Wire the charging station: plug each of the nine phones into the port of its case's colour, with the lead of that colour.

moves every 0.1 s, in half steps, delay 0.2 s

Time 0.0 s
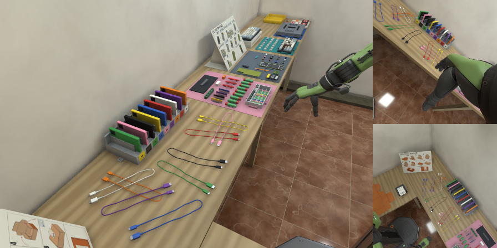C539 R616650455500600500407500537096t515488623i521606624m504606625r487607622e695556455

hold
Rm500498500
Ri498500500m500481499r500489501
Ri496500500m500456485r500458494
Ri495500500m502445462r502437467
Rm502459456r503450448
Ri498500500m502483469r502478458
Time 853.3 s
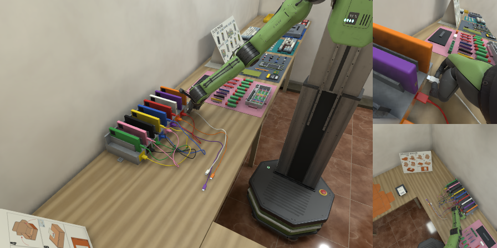C539 R499691517464593510542507590004t517532607i518559608m507545563r490543556e566610510

Rt503516491i503485490
Rt503514493i500486491
Rt503516492i503484490
Rt503518490i504483489
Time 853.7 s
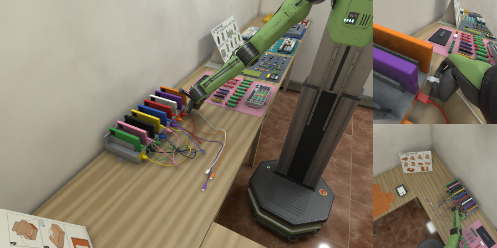C539 R499691517464593510542507590004t517533607i519559608m507545563r490543556e565610509

Ri503482488
hold
hold
R500500500
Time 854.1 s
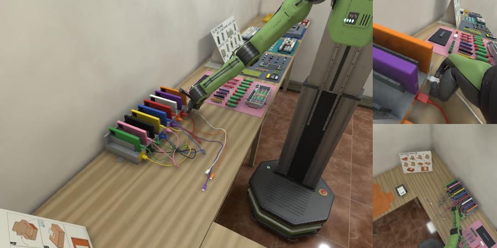C539 R499691517464593510542507590004t517533607i519559608m507545563r490543556e565610510

R502500499
R504500499
R506500498t503516491i503485490
R506500498t502511494i502489493m500501499r500500499
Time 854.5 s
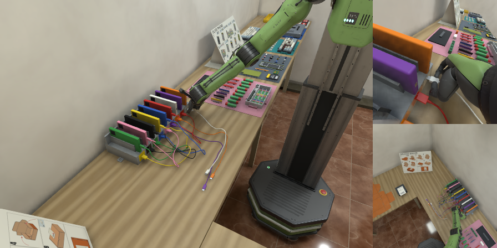C539 R499691517464593510542507590004t518533607i519559608m507545563r490543556e566610510

R506500498t501508496i501491495
R504500499500500500500
hold
hold
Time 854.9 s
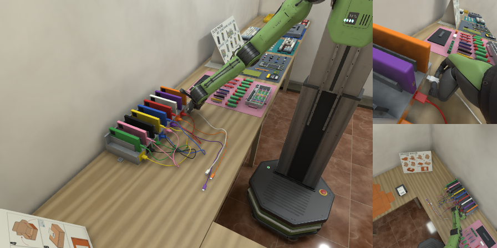C539 R500691516464593510542507590005t519532607i518559608m507546562r490543555e567610510

hold
hold
R498498501500500496500
R496500501501498491500
R494500502
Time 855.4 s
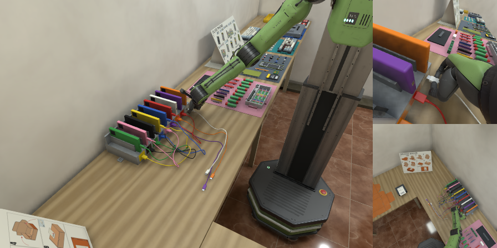C539 R500691516465593510542506590005t519532607i518559608m507546562r490543555e566610510

R495500504
hold
R496498501
R494498502m500499501r500500501
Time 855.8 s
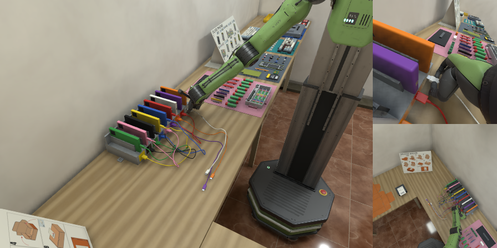C539 R499691517467594510542505591005t519533607i518559608m507546562r490543555e565609508

Rt500510495i502491495
R496500501500500500500t501511494i502489493
Rt502513493i503487492
R496500501t502515492i503485491
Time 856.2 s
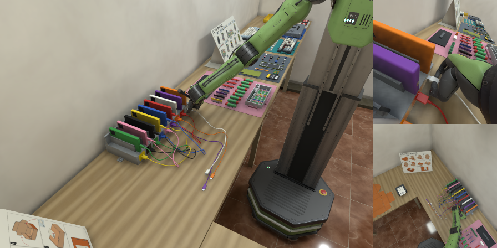C539 R499691517467594510542505591004t518533607i518559608m507545563r490543556e564609508

Rt502517491i503484490
Rt502518490i502482488
hold
hold
